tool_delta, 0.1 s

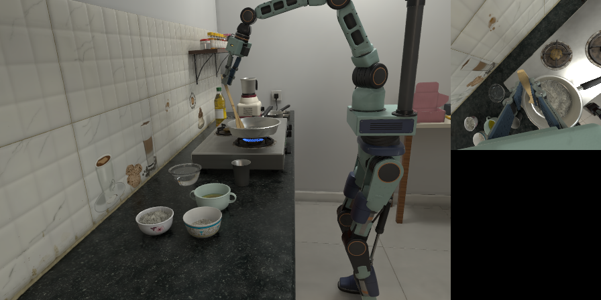R 3 116 1450, -37 92 12, 63 15 76, 20. Base. Camera 501, -2 29 96, 100 6 0

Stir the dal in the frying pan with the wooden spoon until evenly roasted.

R472506500498489505480 B500500500
